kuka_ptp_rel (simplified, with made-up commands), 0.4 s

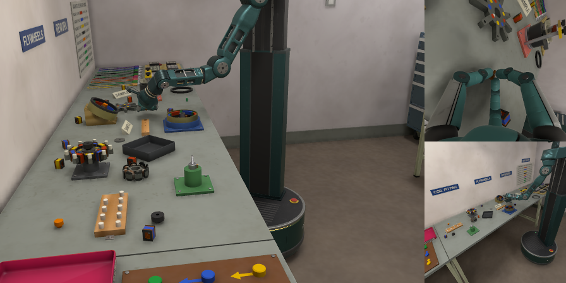R joints 44 25 66 -37 -61 150, 297 -460 821, -65 -51 -56, -76 51 41, 8, tips 0 -14 152, 9 5 150, -12 7 152. Torso joints 671. Base. Camera 1907 550 1321, -87 -36 -34, -38 93 -2

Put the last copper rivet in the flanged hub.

PTP_REL {A1 6.12, A2 0.43, A3 7.67, A4 17.17, A5 -5.17, A6 -4.37}
GRIP(0.0)
